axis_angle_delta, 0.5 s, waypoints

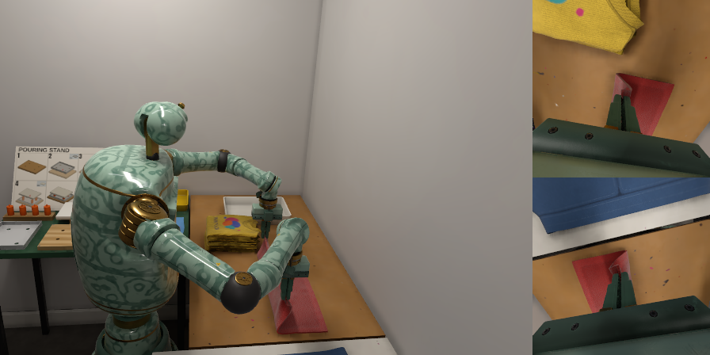R 472 -214 128, -1 0 -100, -100 0 1, 3. L 475 175 121, -2 -2 -100, 100 -3 -2, 4. Base. Camera 187 -1241 878, 18 92 -34, 98 -17 7

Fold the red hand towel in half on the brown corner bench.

right position: 1.7 -0.1 -1.0; rotation: -0.12 0.99 0.03 2.0; gripper: 0.0
left position: 1.5 0.0 -1.0; rotation: 0.17 0.97 -0.19 2.2; gripper: 0.5
base: 0.0 0.0 0.0
